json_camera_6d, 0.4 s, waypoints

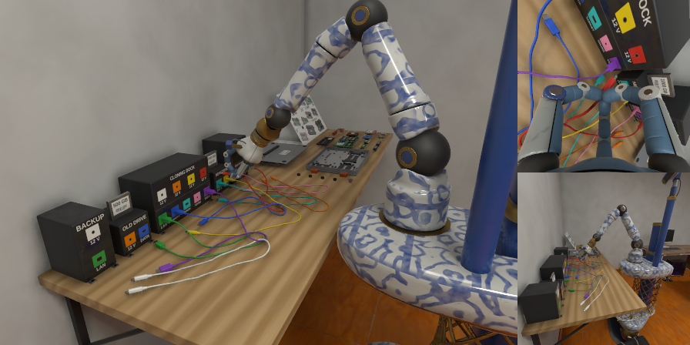R -87 3 1102, -57 65 50, -1 -61 79, 3, tips 0 -11 132, 6 4 130, -9 6 132. Base. Camera 494, -4 -94 -34
{"arm": {"position": [-0.087, 0.003, 1.102], "rotation": [-0.823, -0.444, -0.355, -0.009, -0.614, 0.790], "gripper": 0.003, "thumb": [0.000, -0.011, 0.132], "index": [0.006, 0.004, 0.130], "middle": [-0.009, 0.006, 0.132]}, "base": [0.000, 0.000, 0.000]}

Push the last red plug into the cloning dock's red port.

{"arm": {"position": [-0.125, 0.000, 1.115], "rotation": [-0.746, -0.590, -0.310, 0.161, -0.611, 0.775], "gripper": 0.000, "thumb": [0.000, -0.008, 0.130], "index": [0.006, 0.004, 0.131], "middle": [-0.006, 0.004, 0.130]}, "base": [0.000, 0.000, 0.000]}
